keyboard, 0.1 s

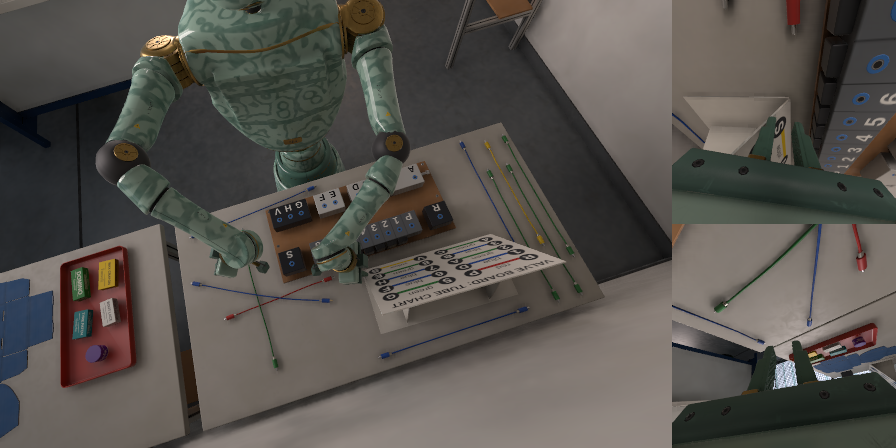R -385 847 198, -59 80 8, -12 1 -99, 24. L 15 915 179, 38 93 1, -1 -1 100, 23. Base. Camera 1801, -7 94 33, 100 7 0

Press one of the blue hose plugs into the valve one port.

B 1 -1 -0.1
